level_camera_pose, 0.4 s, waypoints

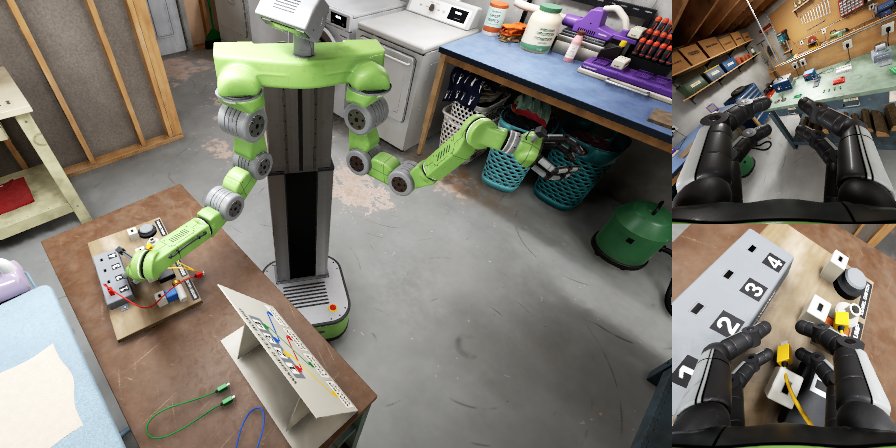R -613 1022 764, -51 71 49, 45 -27 85, 26, tips 18 -21 147, 18 21 147, -18 21 146, -18 -21 147. L 652 536 787, 93 10 -35, -36 48 -80, 29, tips 18 23 147, 18 -23 146, -18 -23 146, -18 23 146. Base. Camera 1078, 4 71 70, 100 -6 0
R347755441449571549545473585026t500500500i500500500m500500500r500500500 L663634447593510465464548420029t500500500i500500500m500500500r500500500 B500500500

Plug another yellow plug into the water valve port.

R347756441449571549545473585023t500504500i500497500m500497500r500503500 L663634447593510464464548420029t500501500
